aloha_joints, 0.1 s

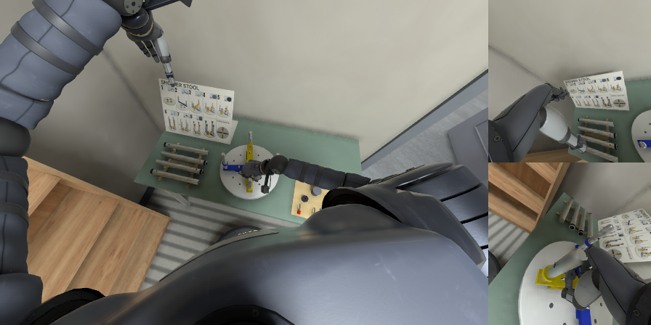R joints 4 42 -45 103 37 -40 -8, 384 -149 89, 0 0 -100, 66 75 0, 6, tips 17 33 106, 18 63 108, 6 45 62, -10 43 56, -22 42 51. L joints 87 17 -67 91 52 -97 63, 603 24 539, 0 0 -100, -100 0 0, 96, tips 15 12 123, 21 -106 124, 4 -106 125, -13 -107 122, -28 -104 102. Torso joints 846. Base. Head -20 62. Camera 111 -22 820, 44 -16 -88, -34 -94 0
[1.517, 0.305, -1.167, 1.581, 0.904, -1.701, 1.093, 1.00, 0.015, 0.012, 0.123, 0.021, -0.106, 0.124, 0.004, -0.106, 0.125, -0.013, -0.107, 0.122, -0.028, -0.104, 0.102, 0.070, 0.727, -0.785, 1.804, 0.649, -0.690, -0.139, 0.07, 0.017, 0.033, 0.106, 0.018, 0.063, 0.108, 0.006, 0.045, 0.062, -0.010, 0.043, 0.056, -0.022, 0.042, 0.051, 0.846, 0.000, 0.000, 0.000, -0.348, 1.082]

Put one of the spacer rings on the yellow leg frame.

[1.517, 0.304, -1.167, 1.581, 0.904, -1.701, 1.093, 1.00, 0.015, 0.012, 0.123, 0.021, -0.106, 0.124, 0.004, -0.106, 0.125, -0.013, -0.107, 0.122, -0.028, -0.104, 0.102, 0.069, 0.727, -0.787, 1.796, 0.652, -0.682, -0.144, 0.00, 0.018, 0.039, 0.103, 0.019, 0.056, 0.105, 0.006, 0.045, 0.062, -0.010, 0.043, 0.056, -0.021, 0.041, 0.051, 0.846, 0.000, 0.000, 0.000, -0.345, 1.081]
